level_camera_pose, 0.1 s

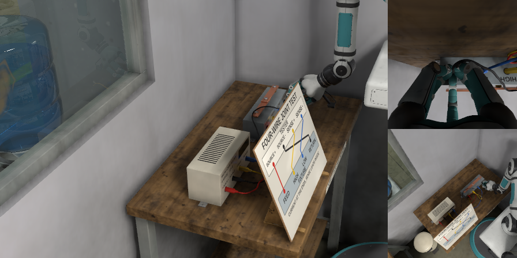R 331 1021 1894, -67 68 31, -75 -59 -30, 8, tips 0 -11 146, 12 -3 147, 9 8 146, -7 11 144, -8 -3 145. Base. Camera 1069, -2 51 86, 100 5 0
R583755724433568531425441470008t500500500i500500500m500500500r500500500l500500500 B500500500

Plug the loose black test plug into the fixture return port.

R581756724434568531425441470021t500524483i465510470m477472470r517474476l530510474
